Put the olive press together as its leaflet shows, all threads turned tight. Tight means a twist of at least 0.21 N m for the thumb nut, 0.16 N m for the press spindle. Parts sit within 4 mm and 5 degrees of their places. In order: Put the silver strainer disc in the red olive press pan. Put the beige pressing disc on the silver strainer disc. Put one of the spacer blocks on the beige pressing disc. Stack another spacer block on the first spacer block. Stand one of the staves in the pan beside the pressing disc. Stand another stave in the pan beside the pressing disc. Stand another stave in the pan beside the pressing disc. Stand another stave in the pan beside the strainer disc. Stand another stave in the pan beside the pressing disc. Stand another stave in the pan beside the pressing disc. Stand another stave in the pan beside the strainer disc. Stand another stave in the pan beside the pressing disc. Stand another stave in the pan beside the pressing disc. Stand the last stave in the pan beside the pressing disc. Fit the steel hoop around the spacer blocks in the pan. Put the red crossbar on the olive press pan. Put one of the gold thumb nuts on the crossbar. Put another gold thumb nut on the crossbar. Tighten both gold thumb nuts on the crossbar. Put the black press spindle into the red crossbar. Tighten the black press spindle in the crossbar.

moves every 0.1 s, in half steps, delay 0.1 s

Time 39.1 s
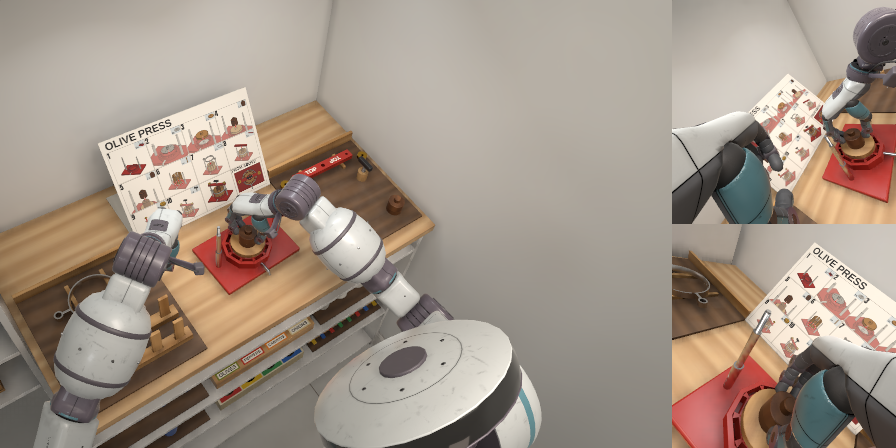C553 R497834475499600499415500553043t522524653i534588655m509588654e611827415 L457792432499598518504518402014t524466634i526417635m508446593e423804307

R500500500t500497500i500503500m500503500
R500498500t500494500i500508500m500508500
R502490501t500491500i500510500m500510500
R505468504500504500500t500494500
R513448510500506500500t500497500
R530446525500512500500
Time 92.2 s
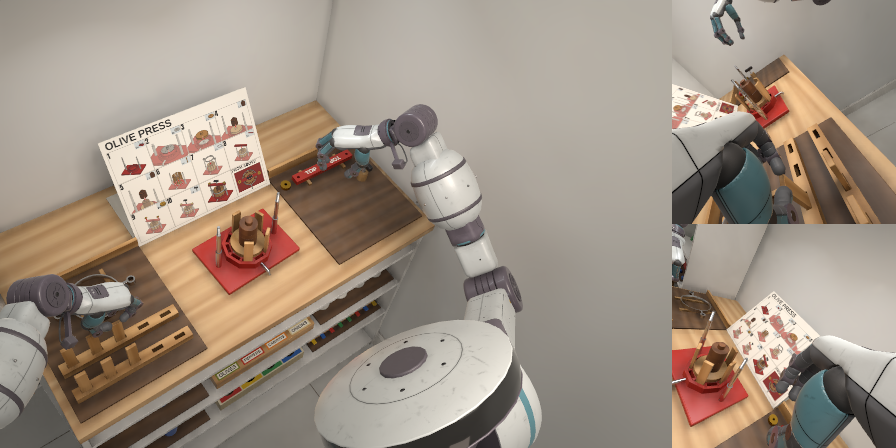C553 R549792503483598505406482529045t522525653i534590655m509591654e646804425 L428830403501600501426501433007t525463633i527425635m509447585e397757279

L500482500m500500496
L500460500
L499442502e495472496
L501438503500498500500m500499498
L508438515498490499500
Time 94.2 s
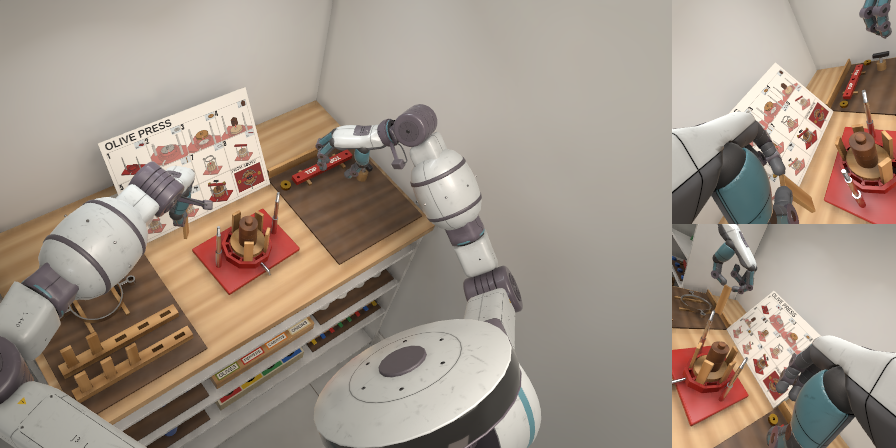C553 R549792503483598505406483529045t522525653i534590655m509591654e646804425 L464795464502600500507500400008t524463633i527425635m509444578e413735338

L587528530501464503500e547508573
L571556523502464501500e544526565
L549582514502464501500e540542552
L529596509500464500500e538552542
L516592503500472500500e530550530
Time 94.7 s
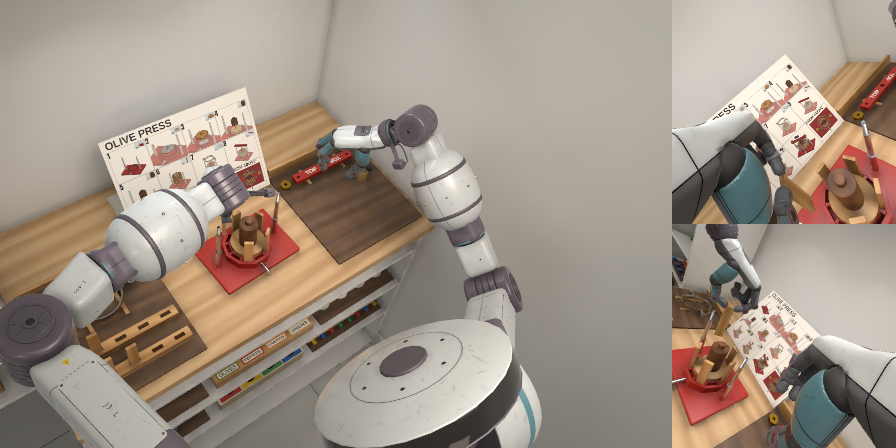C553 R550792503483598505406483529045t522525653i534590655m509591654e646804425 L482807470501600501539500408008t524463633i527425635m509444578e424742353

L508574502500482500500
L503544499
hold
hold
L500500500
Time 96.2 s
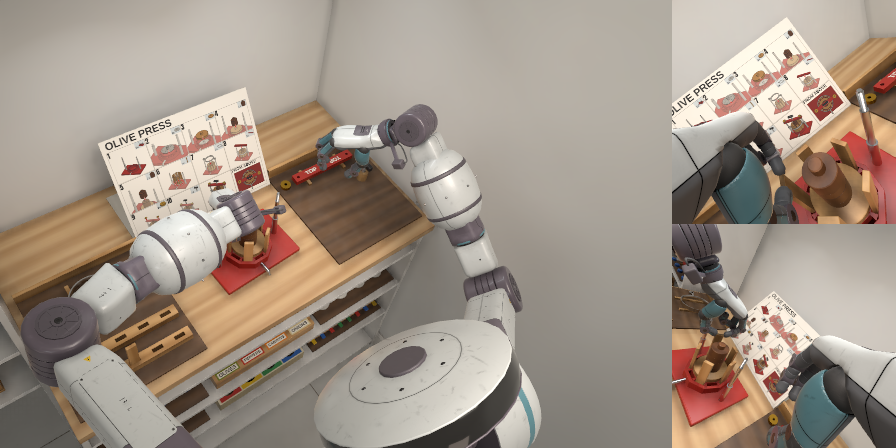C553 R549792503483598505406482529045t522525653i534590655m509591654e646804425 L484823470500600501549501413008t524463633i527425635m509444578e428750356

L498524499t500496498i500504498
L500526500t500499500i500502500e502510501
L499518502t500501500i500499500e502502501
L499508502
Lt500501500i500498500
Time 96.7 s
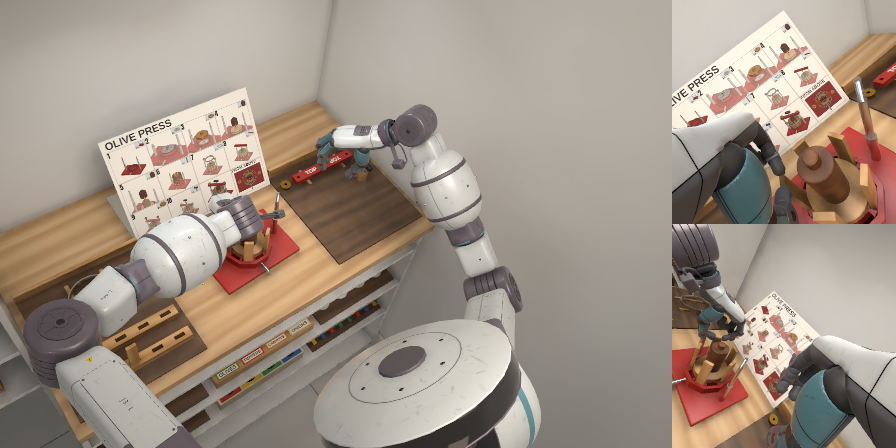C553 R549792503483598505406482529045t522525653i534590655m509591654e646804425 L483828470500600501549501413009t524464633i527425636m509444578e428752356

Lt500503500i499494500m500501505
Lt500504500i499493500m500502509
L500498500t500502500m500501510
L500490500m500501509
L499466497500504500500m500500506
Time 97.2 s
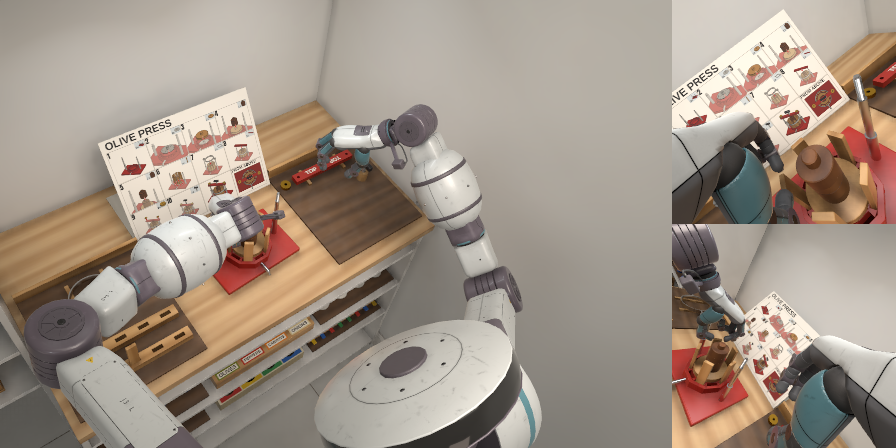C553 R549792503483598505406482529045t522525653i534590655m509591654e646804425 L483828470500600501549501413015t524467633i526417636m509446588e428752356

L498440495500510500500t500499500
L494414488500518500500e475448479
L492406479498526499500m500500501e466440468
L482408463498532499500e455444450
L475426446498534499500e448458433
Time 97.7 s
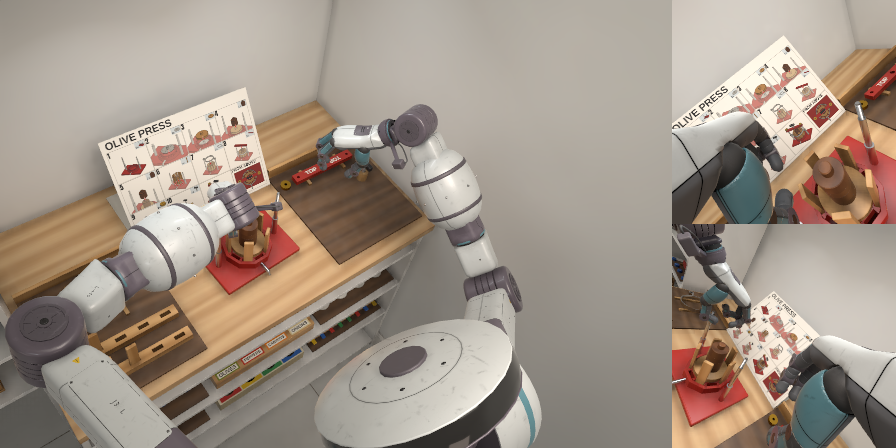C553 R549792503483598505406482529045t522525653i534590655m509591654e646804425 L482809467500600501536501407014t524466633i526417636m509446592e421740349

L465454428500534500500e441472414
L461480415500536500500e440486403
L455500408498536499500e441496395
L454512405498536499500e448502391
L452518404499536497500e453504389
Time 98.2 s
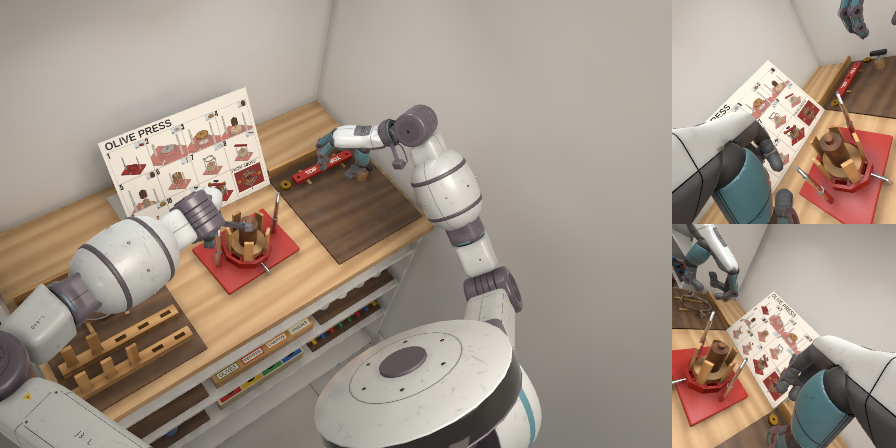C553 R549792503483598505406482529045t522525653i534590655m509591654e646804425 L473801447500600501505501400014t524466633i526417636m509446593e406736325

L452520404499538497500e460502388
L451520403496538498500
L450516405498538499500
L447518406498536499500
L446522408496536498500
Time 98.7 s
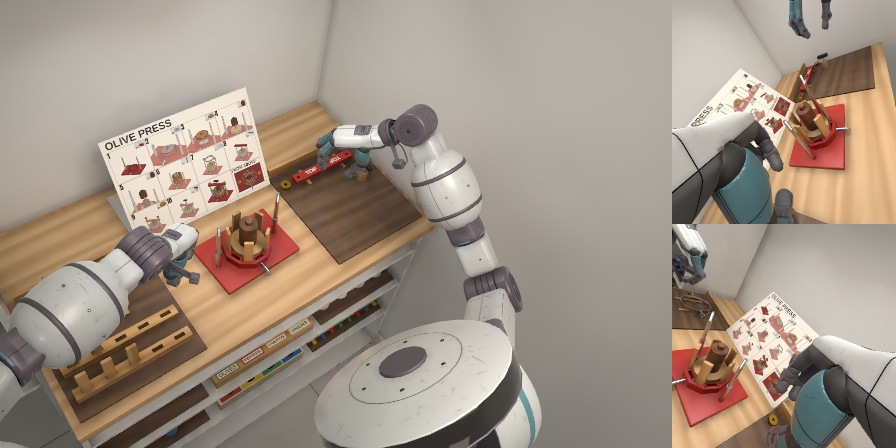C553 R549792503483598505406482529045t522525653i534590655m509591654e646804425 L460806423500600502472502404014t524466633i526417636m509446593e397737296

L445522410496536498500e488506404
L445528410498538499500e493508408
L447532411498538499500
L448536413498536499500
L454546425498534499500
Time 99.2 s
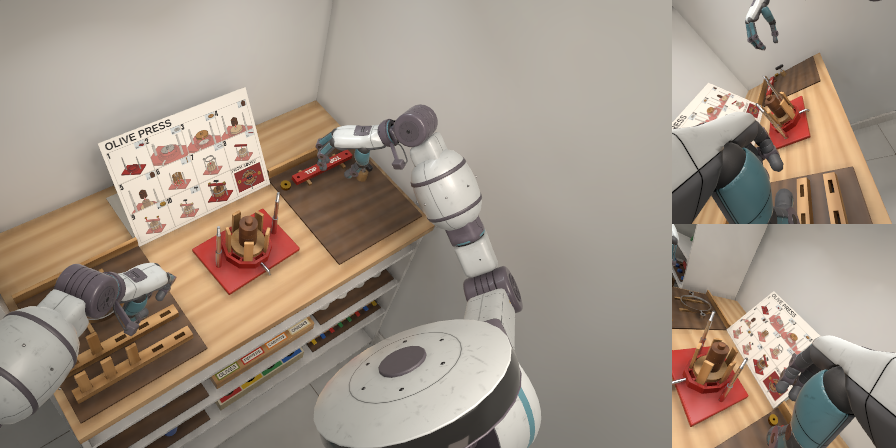C553 R549792503483598505406482529045t522525653i534590655m509591654e646804425 L447812400500600502442501418014t524466633i526417636m509446593e395741273

L462556440496530498500
L478560463496524498500
L488556483497516501500e502516501
L496536494
hold
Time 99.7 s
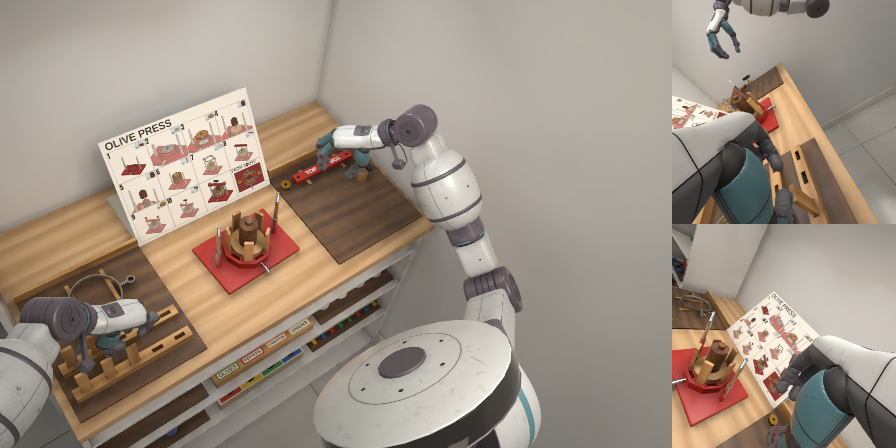C553 R549792503483598505406482529045t522525653i534590655m509591654e646804425 L440825389501600501426501432014t524466633i526417636m509446593e396746268

L501502498
hold
L500502500
L498510499
L498518499499498497500t500499500i500502499
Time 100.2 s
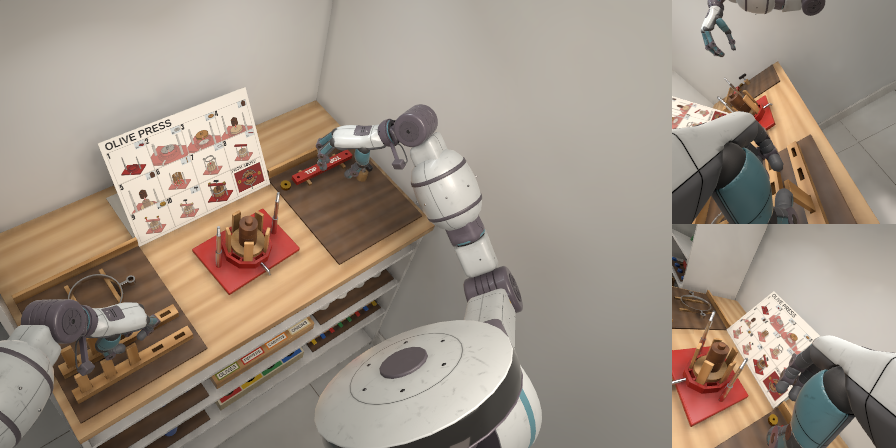C553 R549792503483598505406482529045t522525653i534590655m509591654e646804425 L440826389500600501426501432014t524466633i526417636m509446593e396746268

L498520499t500496500i501505500
L500518500
L500512500t500496500i501505500
L500508500i500505500
Li500505500
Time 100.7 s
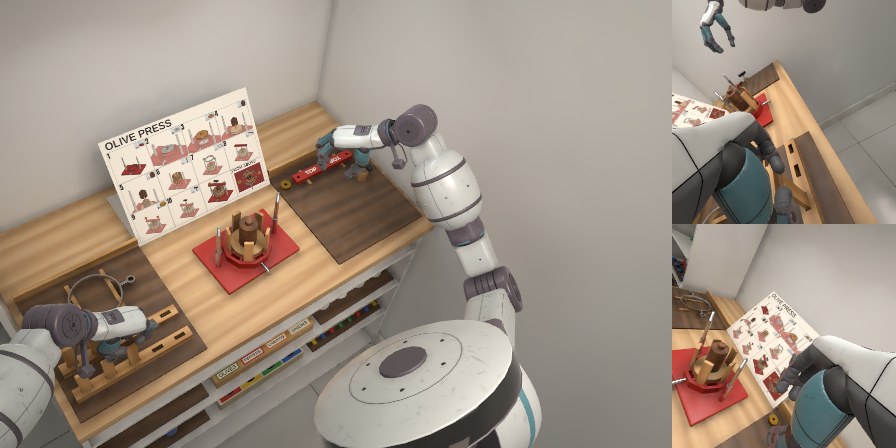C553 R549792503483598505406482529045t522525653i534590655m509591654e646804425 L439830389502600500427501432008t524462633i527423635m509446593e396748268

Lt500503500i500501500
Lt500500499i500502498m500500499
Lt501497498i501503497m500500496
hold
Lm500500496
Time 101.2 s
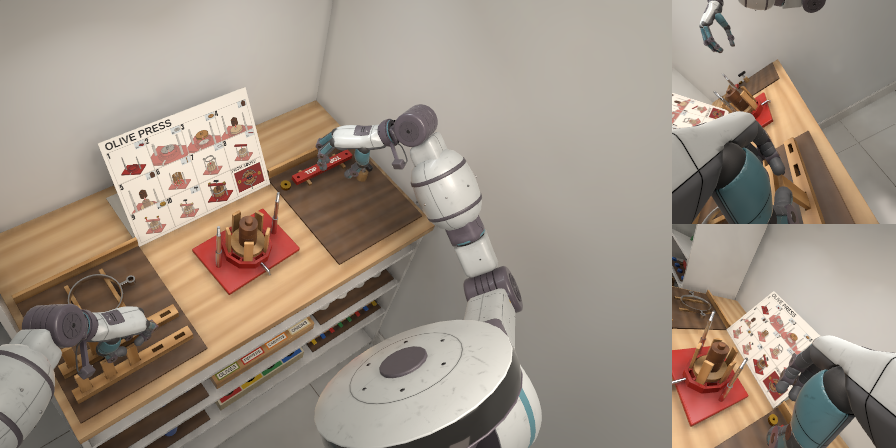C553 R549792503483598505406483529045t522525653i534590655m509591654e646804425 L439830389502600500427501432008t524463633i527424635m509446590e396748268

Lt500495498i501506498m500500496
Lm500500496
L500496500m500500496
L500478500m500500496
L500456500
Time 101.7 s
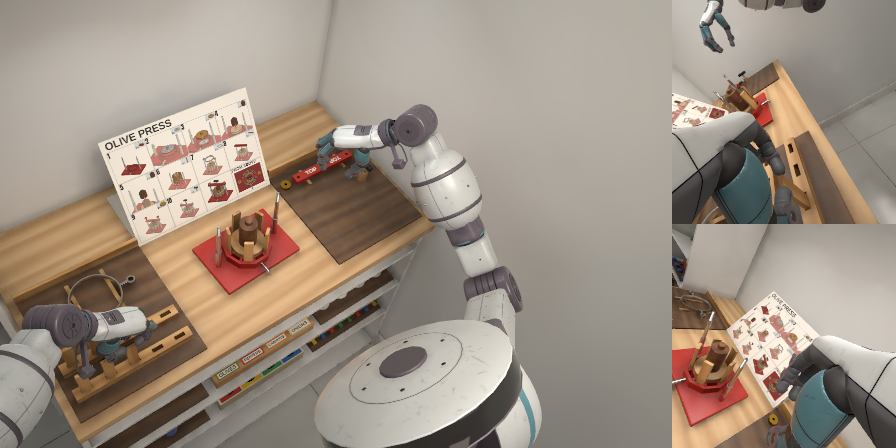C553 R549792503483598505406482529045t522525653i534590655m509591654e646804425 L439830389502600500427501432008t524463633i527425635m509446584e396748268

L502440501m500500496
L505438504e497472501
L514438518
L527440537m500499498
L543446558
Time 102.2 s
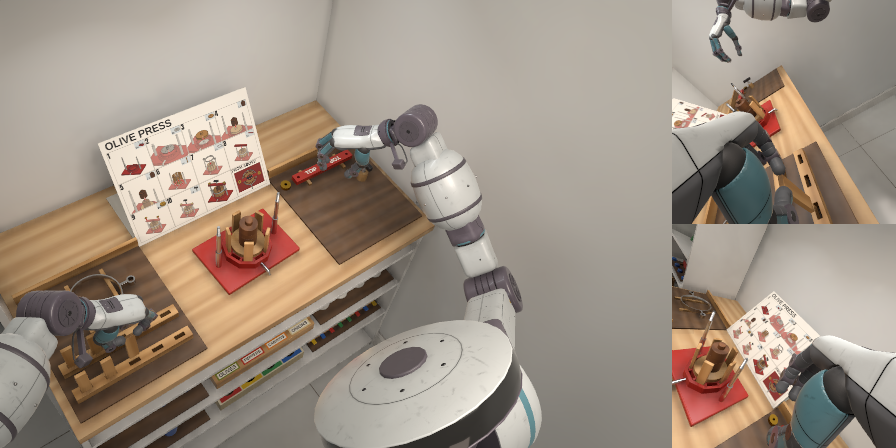C553 R549792503483598505406482529045t522525653i534590655m509591654e646804425 L441814391501600500427501432008t524463633i527425635m509446580e395742270

L555452575e498480583
L562460585500498500500e502478594
L563464587500496500500e505480597
L563470587500490500500e510480596
L562474589502482501500e514478593
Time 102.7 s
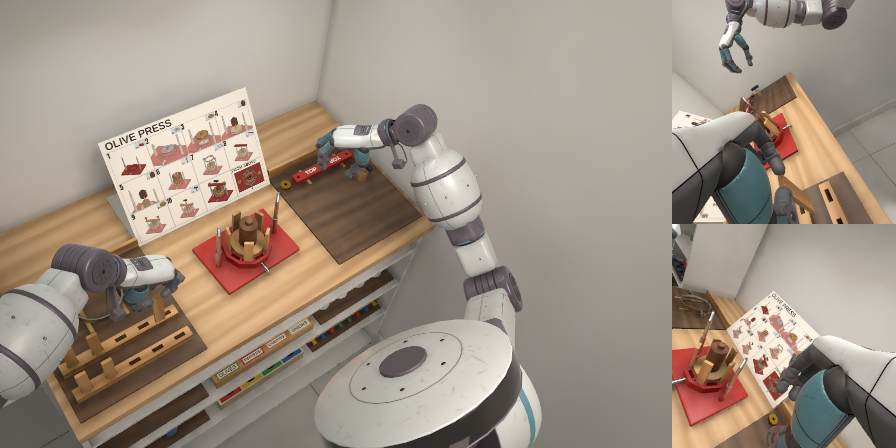C553 R549792503483598505406483529045t522525653i534590655m509591654e646804425 L456803411502600499428501430008t524463633i527425635m509445579e397737294

L561470591502472501500e518470588
L559474590502466501500e521468587
L556476591502464501500e526466590
L555476595502462501500e532464591
L555478595502462501500e538466593
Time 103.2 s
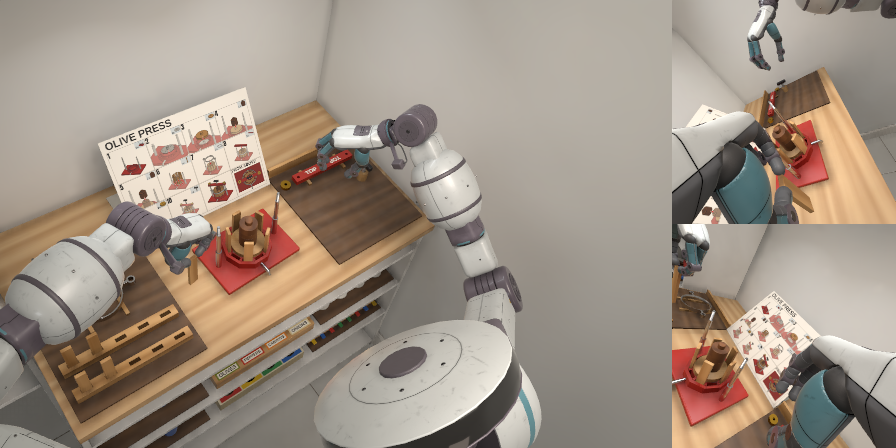C553 R549792503483598505406483529045t522525653i534590655m509591654e646804425 L471797434501600499449500414008t524463633i527425635m509445579e403729318

L555478595502462501500e542470593
L556480593502462501500e548474596
L557476594504462502500e553474594
L562476589504462502500e560476593
L564478584502462501500e566478593
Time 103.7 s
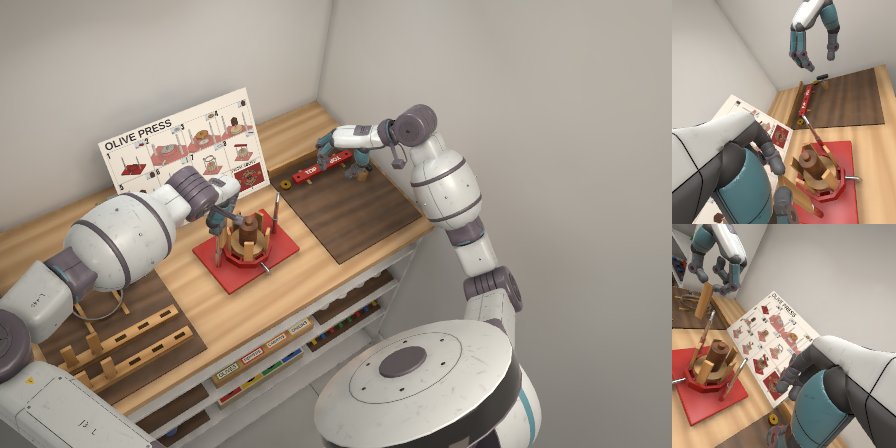C553 R549792503483598505406483529045t522525653i534590655m509591654e646804425 L486791459501600499481499402008t524463633i527425635m509445579e417722343

L567482578502464501500e571480589
L569492570502466501500e573488583
L559510557501468503500e566498571
L546532542501470503500e558510561
L534568527502468501500e548530549
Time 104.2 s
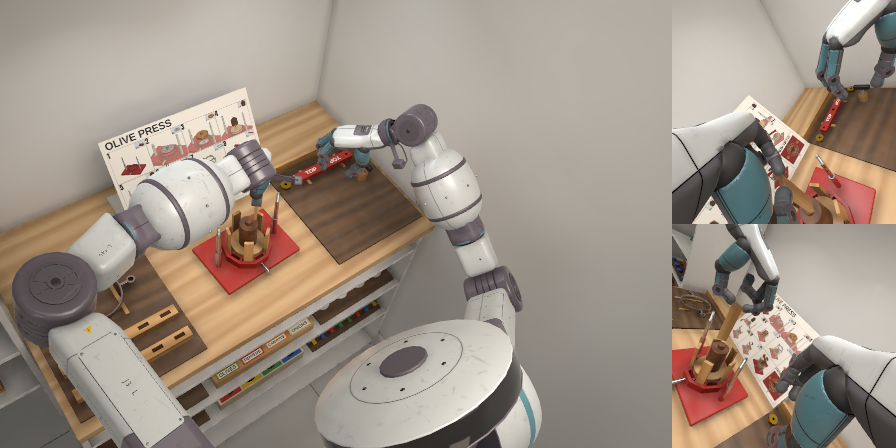C553 R550792503483598505406483529045t522525653i534590655m509591654e646804425 L503790476501600499511498401008t524463633i527425635m509445579e435720363

L524586520502466501500e544542543
L514602513502464501500e539554539
L507608508502464501500e535560534
L505594503502474501500e528552524
L502568501501484503500e520538514
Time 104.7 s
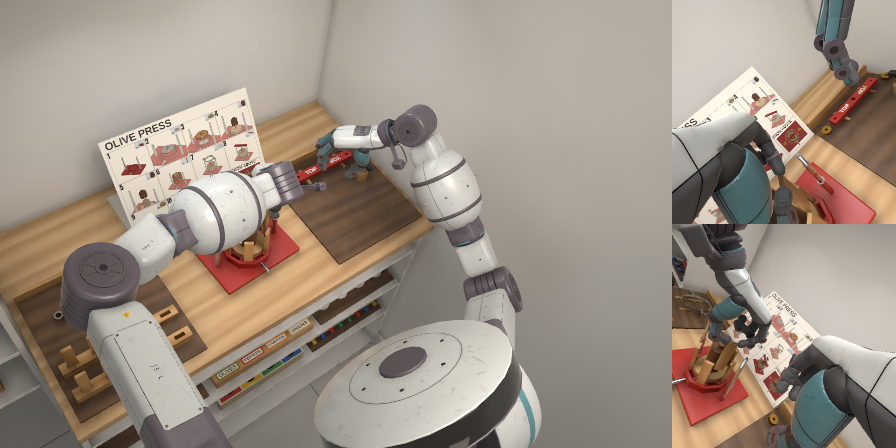C553 R549793503483598505406483529045t522525653i534590655m509591654e646804425 L508813481502600499541499409008t524463633i527425635m509445579e445733372

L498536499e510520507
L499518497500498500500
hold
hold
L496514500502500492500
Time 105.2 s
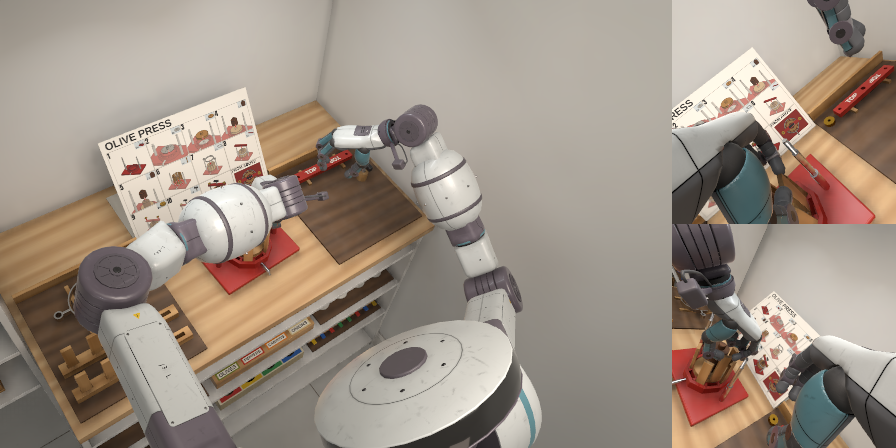C553 R549792503483598505406482529045t522525653i534590655m509591654e646804425 L508819481501600500545500411008t524463633i527425635m509445579e446735373

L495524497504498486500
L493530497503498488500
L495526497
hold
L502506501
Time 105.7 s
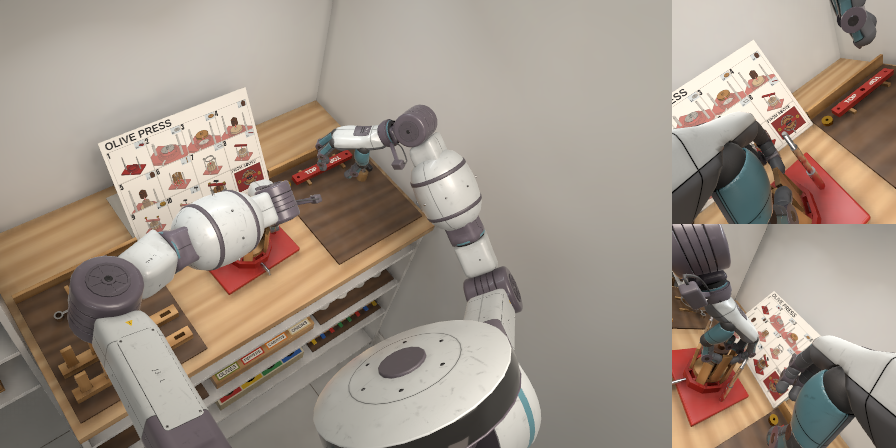C553 R549792503483598505406483529045t522525653i534590655m509591654e646804425 L508824481508600502546498411008t524463632i527424635m509445579e443740371

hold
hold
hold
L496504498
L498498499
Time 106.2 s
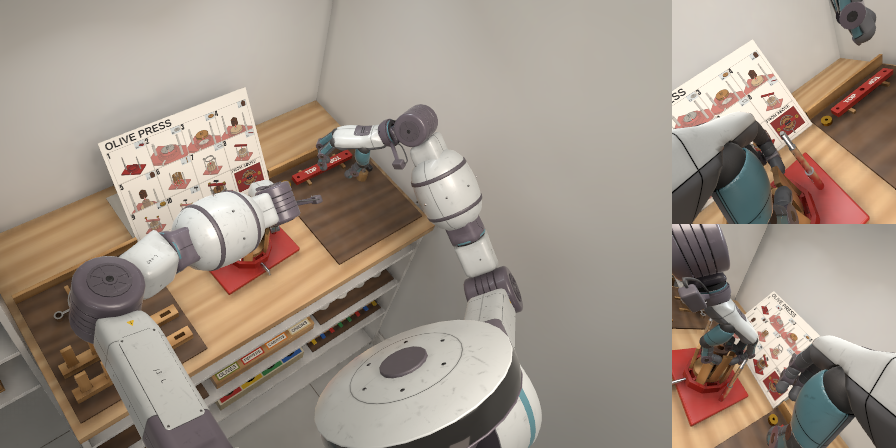C553 R549792503483598505406482529045t522525653i534590655m509591654e646804425 L508824481508600502546498411008t524463632i527424635m509445579e443740371

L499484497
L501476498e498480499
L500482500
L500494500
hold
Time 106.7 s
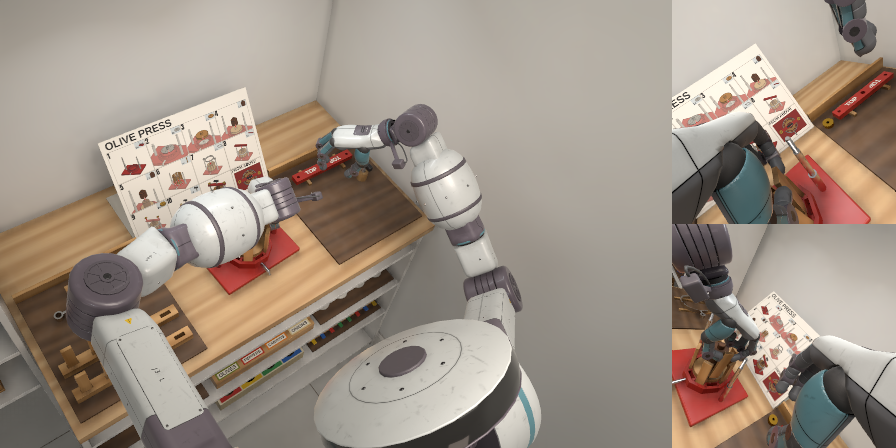C553 R549792503483598505406482529045t522525653i534590655m509591654e646804425 L508820481508600502546498411008t524463633i527424635m509445579e443738371

hold
L498502499509498495500
L499506497516496490500
L497512496
L498512499506500496500
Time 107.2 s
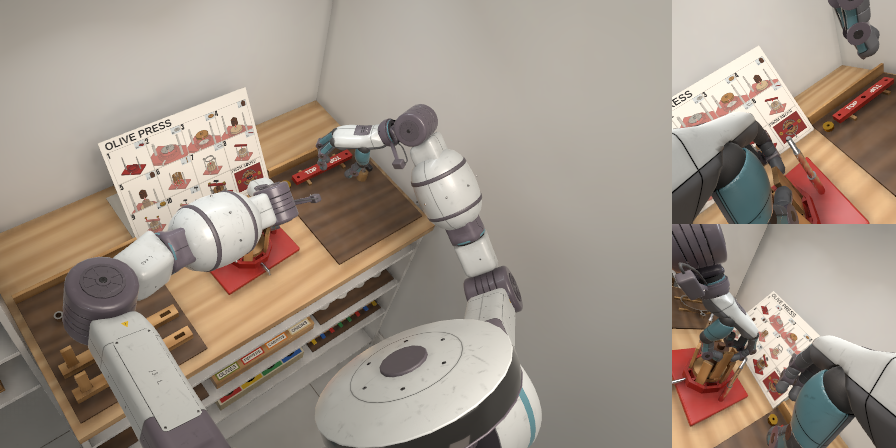C553 R549793503483598505406482529045t522525653i534590655m509591654e646804425 L508821481512599509547502412008t524463633i527424635m509445579e440741368

hold
L502506501500500500500
hold
hold
L498508499
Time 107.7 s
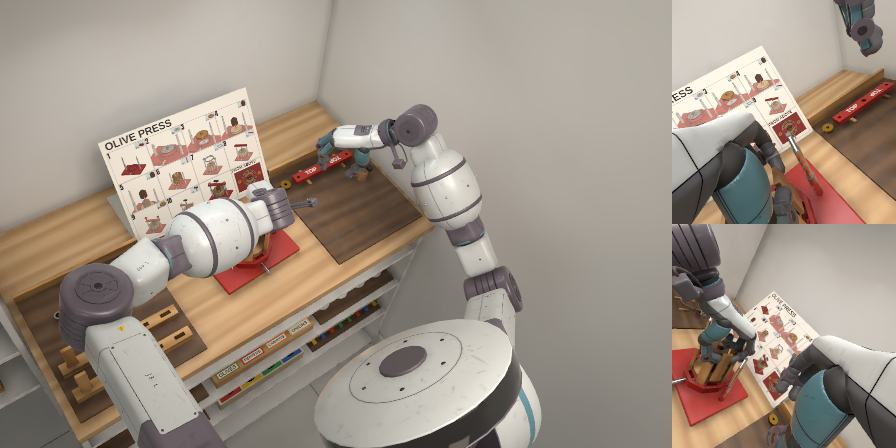C553 R549792503483598505406482529045t522525653i534590655m509591654e646804425 L508823481512599510547503412008t524463633i527424635m509445579e440742368

L498514499t500496499i500505498
L500518500t500499500i500502500
L502512501t500501500i500499500
L502508501
L501504498t500501499i500499499
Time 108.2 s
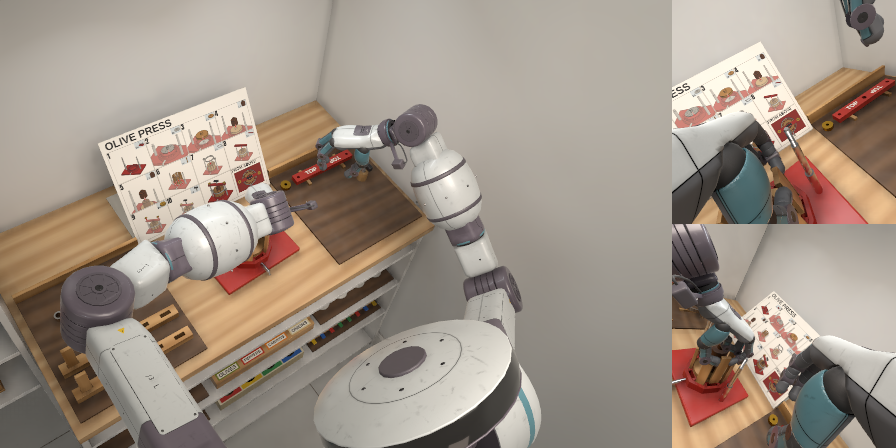C553 R549792503483598505406482529045t522525653i534590655m509591654e646804425 L508826481512599510547503412010t524464633i526423636m509445579e440744368

Lt500501500
Lt500504500i500497500
L500498500t500504500i500496500
L500490500m500500501e500486500
L495468496500504500500t500500501i499497500m500501507e490472493
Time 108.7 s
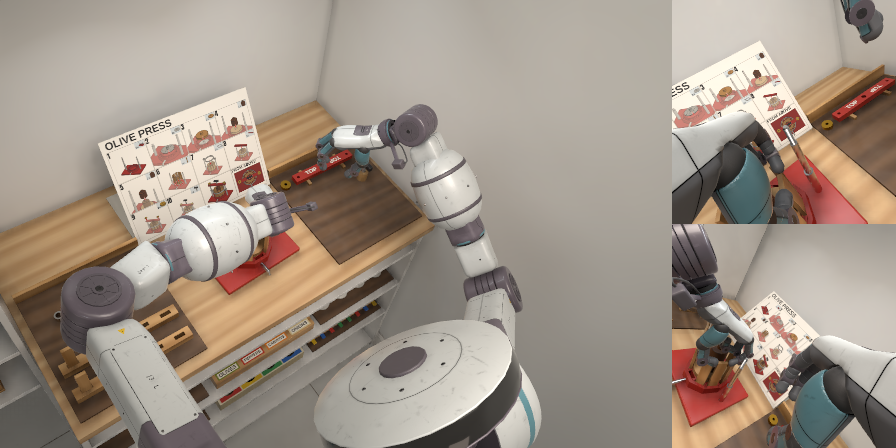C553 R549792503483598505406482529045t522525653i534590655m509591654e646804425 L508826481512599510547503412016t524468633i526419635m509445579e440743368

L489446486499512502500t500498501m500500507e477458483
L475440464499520502500m500500507e454456461
L459448441499526502500m500500507e437456441
L447462421497530501500m500500506e424462422
L438474411496532503500m500500505e421468409
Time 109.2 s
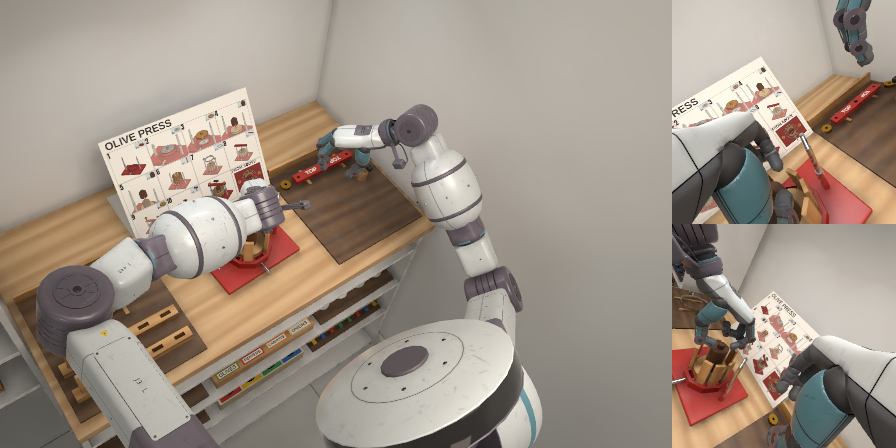C553 R550792503483598505406482529045t522525653i534590655m509591654e646804425 L502813472512599508533504406015t524467633i526417635m509446589e427733357

L434484407496534503500e423472401
L431490407496534503500e429472398
L427494410496534503500m500500501e436474397
L425496411496534503500e443474396
L421498414496534503500e450476395
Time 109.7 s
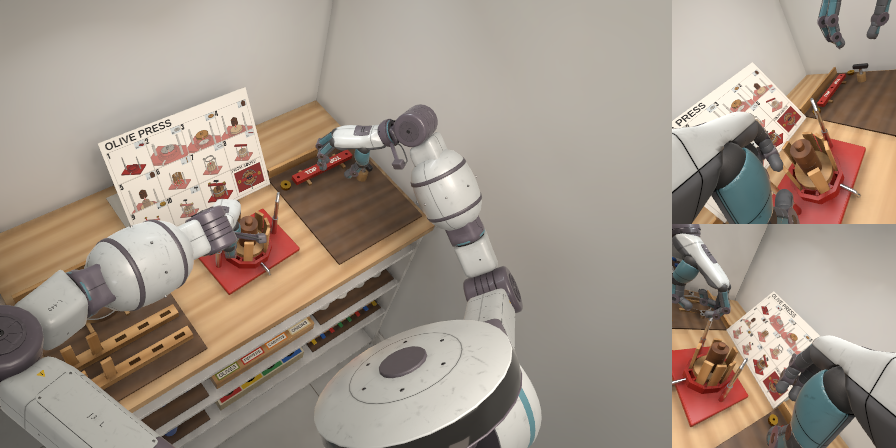C553 R549792503483598505406482529045t522525653i534590655m509591654e646804425 L484810449510599503504503400015t524467633i526417635m509445593e409726331

L418502417499534502500e456476397
L413502421499534502500e463478401
L412506425496534503500
L410502428498534504500
L407506429498534504500
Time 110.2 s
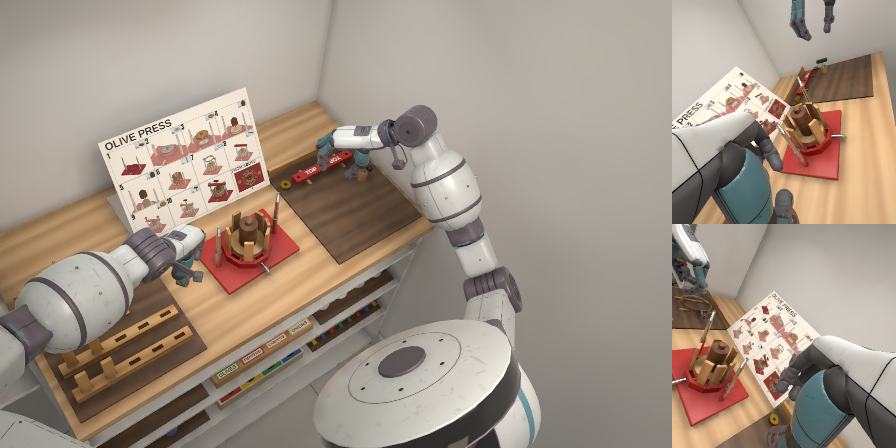C553 R549792503483598505406482529045t522525653i534590655m509591654e646804425 L463810428507600501473502404015t524467633i526417635m509445593e400722305

L407512429499534502500
L406510431499534502500e485534415
L405512430498532504500e489534422
L406512431500534504500e494534429
L406520431498534504500e497538437
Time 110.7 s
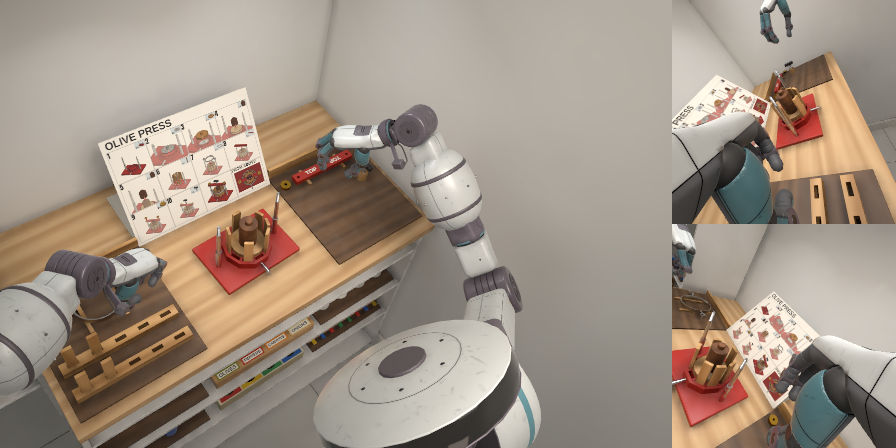C553 R549792503483598505406482529045t522525653i534590655m509591654e646804425 L439812410504600500446502416015t524467633i526417635m509445593e395731283

L407520434499534502500e499532446
L418534439499528502500e499530460
L431544450499522502500e500530471
L455550470499514502500e502526487
L478550485e500520500
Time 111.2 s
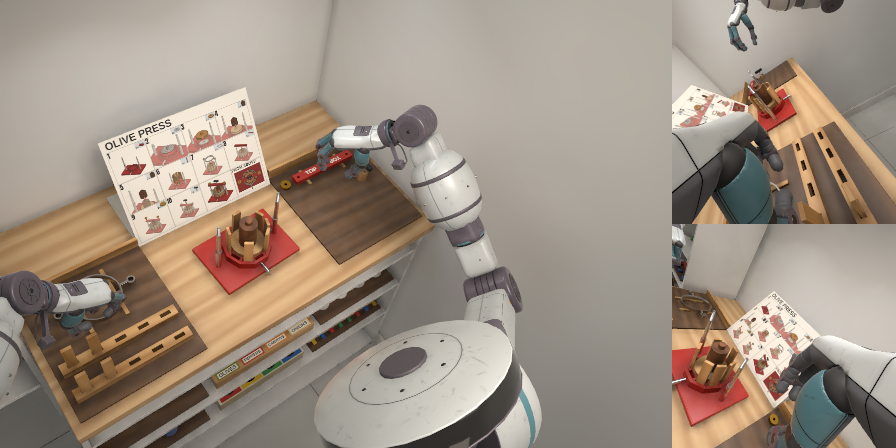C553 R549792503483598505406482529045t522525653i534590655m509591654e646804425 L418820396502600501427502432015t524467633i526417635m509445593e395738273

L495536496
L500514500
hold
hold
hold
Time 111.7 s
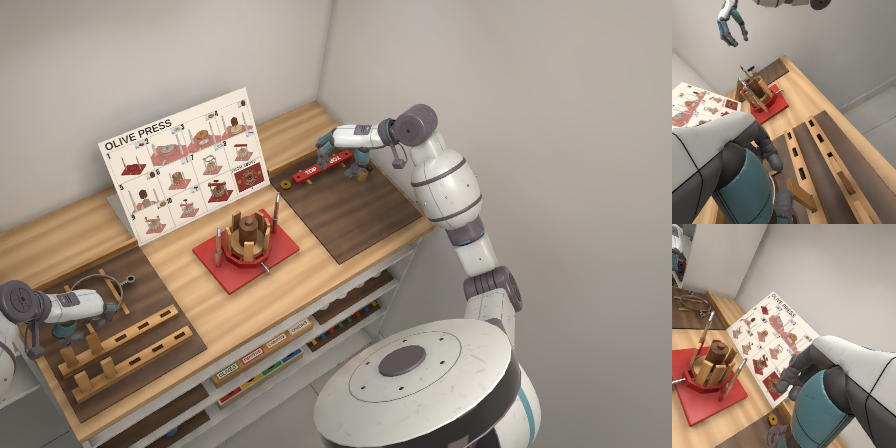C553 R549792503483598505406482529045t522525653i534590655m509591654e646804425 L417825395501600500426501433015t524467633i526417635m509445593e395740274

hold
L498508499
L500518500500498500500t500499500i500502500
L501522498t500495500i501505500
L500520500i501505500
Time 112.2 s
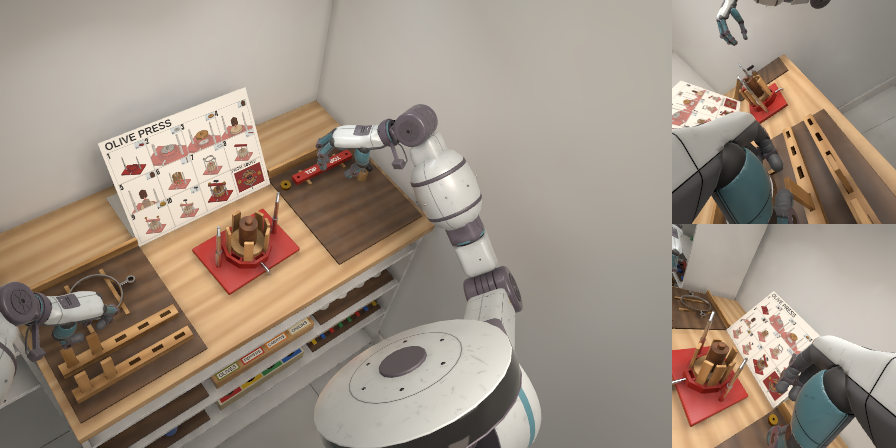C553 R549792503483598505406483529045t522525653i534590655m509591654e646804425 L417828395501600500427501432014t524466633i526418636m509445593e395741274

L498514499i501505500
Li500505500
L500500500i500505500
Lt500503499i500501499
Lt500500498i500502498m500500499
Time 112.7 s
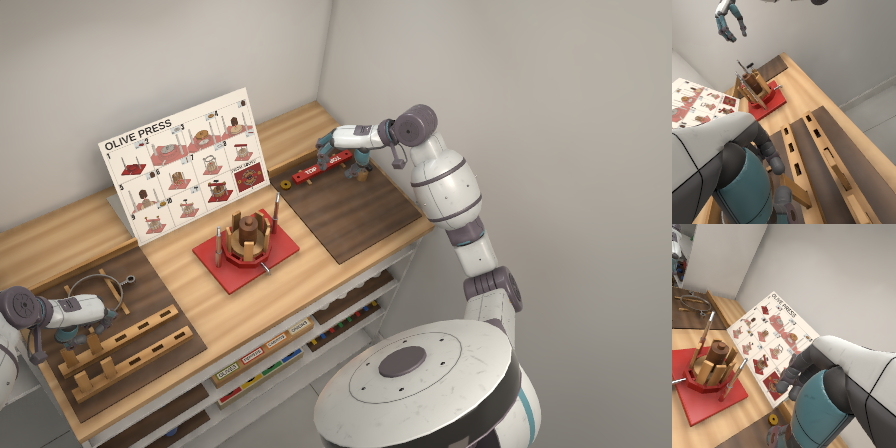C553 R549792503483598505406482529045t522525653i534590655m509591654e646804425 L417830394501600500427501432007t524463634i526424636m509445593e395742274

Lt501497498i501503498m500501496
Lt501494498i501505498
L500500500m500500496
Li501506498m500500496
Lm500500496
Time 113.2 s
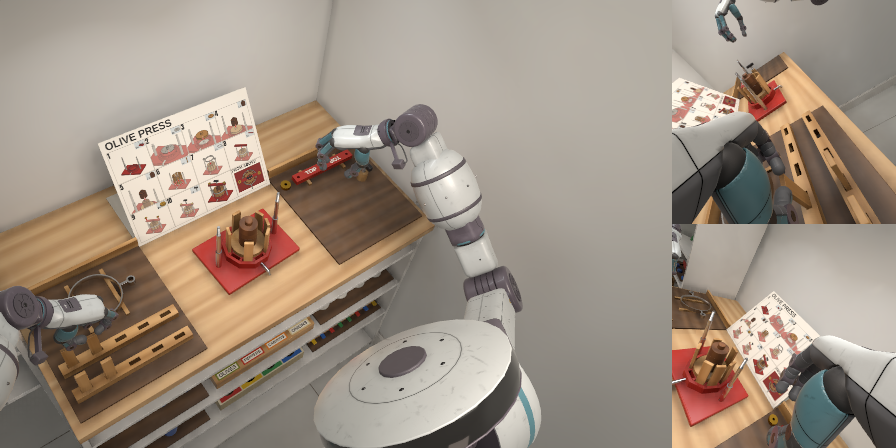C553 R549792503483598505406482529045t522525653i534590655m509591654e646804425 L417830394501600500427501432007t524463633i527425635m509446588e395742274

L500496500m500500496
L500478500m500500496
L500456500
L501438503m500500496e499472493
L506436505e499470497
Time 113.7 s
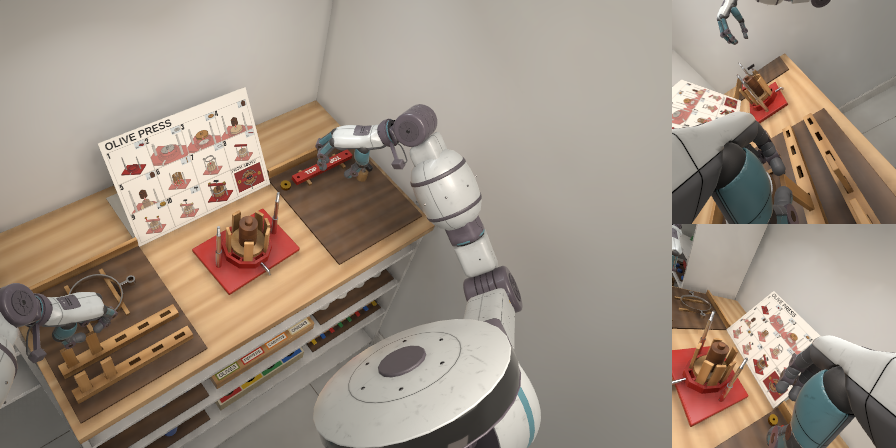C553 R549792503483598505406482529045t522525653i534590655m509591654e646804425 L417824395501600500427501432007t524463633i527425635m509446583e395739272

L517436521500504500500e499472515
L531438541500508500500m500499498e500478538
L547446564499512497500e500480564
L560456579499512497500e503484583
L569466588500512500500e506488594
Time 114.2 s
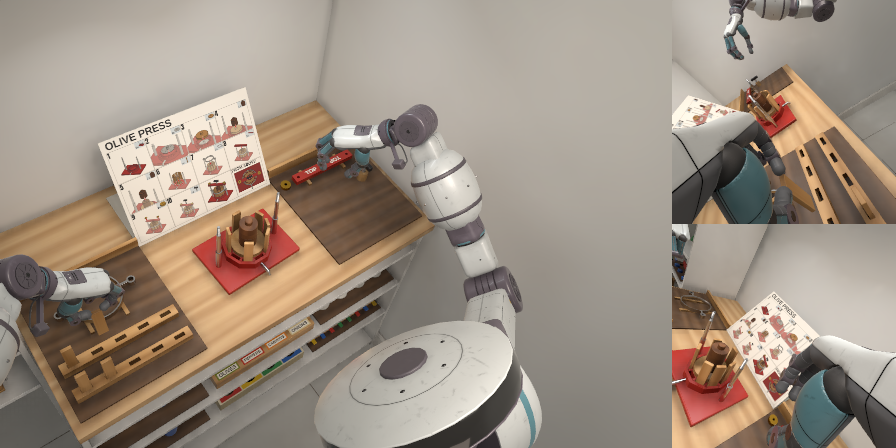C553 R549792503483598505406483529045t522525653i534590655m509591654e646804425 L425808404502600501423502437008t524463633i527425635m509445579e395733284

L571468589500512500500e511488598
L571472589501512498500e516490601
L572474587501512498500e521492601
L572476587503512499500e526494599
L571478589503512499500e530496600
